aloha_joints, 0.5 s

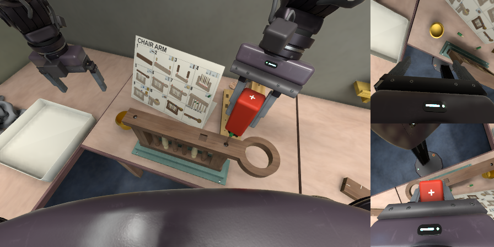R joints 151 48 -118 126 -69 65 30, 299 -127 421, -34 25 -91, 60 80 0, 42. L joints 141 47 -135 103 -79 30 136, 476 294 334, 0 0 -100, 0 -100 0, 110. Torso joints 809. Base. Camera 125 -2 684, 51 -2 -86, -4 -100 0
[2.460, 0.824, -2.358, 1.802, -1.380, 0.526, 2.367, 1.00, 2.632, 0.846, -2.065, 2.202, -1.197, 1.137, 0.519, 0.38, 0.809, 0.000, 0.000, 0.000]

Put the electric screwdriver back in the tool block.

[2.459, 0.825, -2.358, 1.804, -1.378, 0.524, 2.369, 1.00, 2.654, 0.788, -2.099, 2.178, -1.199, 1.173, 0.385, 0.29, 0.810, 0.000, 0.000, 0.000]
